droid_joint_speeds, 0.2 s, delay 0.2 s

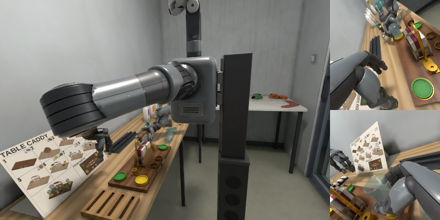R joints -13 56 -17 105 130 -43 -20, 398 -181 79, -21 90 -38, 97 23 1, 46, tips 17 14 123, 26 76 124, 6 76 125, -15 71 121. L joints 51 79 -71 126 92 -38 -25, 458 140 151, -2 -1 -100, -24 97 0, 72, tips 17 -2 123, 28 -90 125, 6 -91 124, -13 -40 66. Torso joints 739. Base. Camera -45 722 545, 30 -91 -27, -95 -29 -6

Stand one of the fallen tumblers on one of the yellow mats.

[0.00, 0.00, 0.00, 0.00, 0.00, 0.00, 0.00, 0.45, 0.001, -0.015, 0.001, 0.000, 0.009, 0.001, 0.000, 0.016, 0.001, 0.000, 0.014, 0.000, 0.00, 0.00, 0.00, 0.00, 0.00, 0.00, 0.00, 0.24, 0.000, 0.000, 0.000, 0.000, 0.000, 0.000, 0.000, 0.000, 0.000, 0.000, 0.000, 0.000, 0.000, 0.000, 0.000, 0.00]
